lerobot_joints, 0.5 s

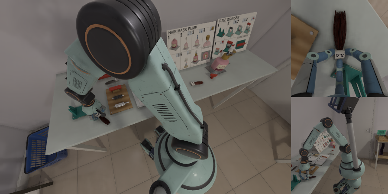R joints -28 22 110 0 35 -47, 393 245 19, 4 11 -99, 25 96 12, 28, tips 0 -22 147, 20 12 148, -18 11 147. Torso joints 215. Base. Camera 27 165 598, 39 -34 -86, -66 -75 0
{"j1.pos": -28.4, "j2.pos": 21.7, "j3.pos": 109.9, "j4.pos": -0.4, "j5.pos": 34.6, "j6.pos": -47.1, "grip.pos": 20, "thumb_x.pos": 0.0, "thumb_y.pos": -21.6, "thumb_z.pos": 147.1, "index_x.pos": 19.6, "index_y.pos": 12.2, "index_z.pos": 147.6, "middle_x.pos": -18.4, "middle_y.pos": 10.7, "middle_z.pos": 146.7, "t1.pos": 215.3, "forward.pos": 0.0, "left.pos": 0.0, "turn_left.pos": 0.0}

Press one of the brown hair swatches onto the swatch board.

{"j1.pos": -28.7, "j2.pos": 17.9, "j3.pos": 108.7, "j4.pos": -0.5, "j5.pos": 39.6, "j6.pos": -46.6, "grip.pos": 4, "thumb_x.pos": 0.0, "thumb_y.pos": -6.8, "thumb_z.pos": 138.7, "index_x.pos": 1.8, "index_y.pos": -1.2, "index_z.pos": 136.2, "middle_x.pos": -3.0, "middle_y.pos": 1.7, "middle_z.pos": 137.1, "t1.pos": 215.3, "forward.pos": 0.0, "left.pos": -0.2, "turn_left.pos": 0.0}
